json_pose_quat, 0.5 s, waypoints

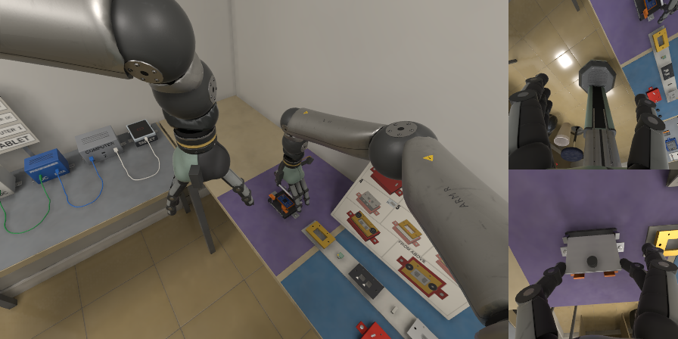R 653 -124 933, -2 -1 -100, -81 -59 2, 80, tips 0 -50 145, 23 78 145, 0 47 147, -23 85 142. L 402 87 1225, 0 0 -100, 0 -100 0, 126, tips 0 76 145, 23 -74 147, 0 -74 147, -23 -74 147. Base. Camera 137 0 1588, 69 0 -72, 0 -100 0
{"right": {"position": [0.653, -0.124, 0.933], "rotation": [0.009, 0.892, -0.453, -0.004], "gripper": 0.080, "thumb": [0.000, -0.050, 0.145], "index": [0.023, 0.078, 0.145], "middle": [0.000, 0.047, 0.147], "ring": [-0.023, 0.085, 0.142]}, "left": {"position": [0.402, 0.087, 1.225], "rotation": [0.000, -1.000, 0.000, 0.002], "gripper": 0.126, "thumb": [0.000, 0.076, 0.145], "index": [0.023, -0.074, 0.147], "middle": [0.000, -0.074, 0.147], "ring": [-0.023, -0.074, 0.147]}, "base": [0.000, 0.000, 0.000]}

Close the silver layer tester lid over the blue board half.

{"right": {"position": [0.641, -0.107, 0.908], "rotation": [0.009, 0.892, -0.452, -0.005], "gripper": 0.064, "thumb": [0.000, -0.034, 0.144], "middle": [0.000, 0.022, 0.144], "ring": [-0.023, 0.079, 0.144]}, "left": {"position": [0.402, 0.086, 1.225]}}
